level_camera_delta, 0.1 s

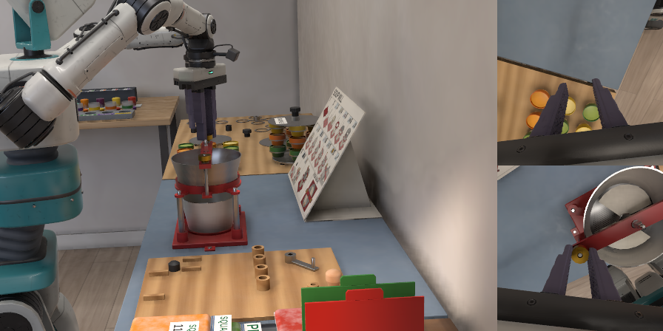R -119 354 1652, 0 100 0, -56 0 -83, 26. L -160 393 1993, 1 100 0, -89 1 -45, 40. Base. Camera 571, -1 26 97, 100 4 0

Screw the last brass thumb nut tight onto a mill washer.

R500500500500525500474 L500500500 B500500500
